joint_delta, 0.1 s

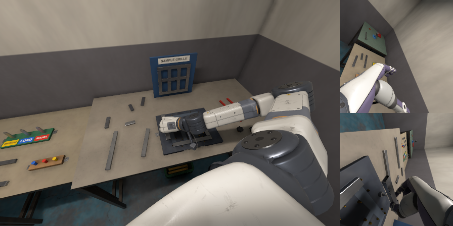R joints 37 79 -77 129 -3 -31 18, 456 -276 82, 63 -28 -72, 40 92 0, 8, tips 15 31 124, 15 63 125, 6 45 63, -10 42 56, -22 42 51. L joints 44 26 -22 135 2 -97 130, 572 182 463, 85 -51 -10, -49 -85 20, 96, tips 15 12 123, 21 -106 124, 4 -106 125, -13 -107 122, -28 -104 102. Torso joints 784. Base. Head -37 48. Camera 113 -48 644, 54 -40 -74, -60 -80 0

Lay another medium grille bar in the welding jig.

R453522511468416550568493t502521493i504480493m500499501r500500500l501499500 L500500500499499500500500 B500500500 E501500
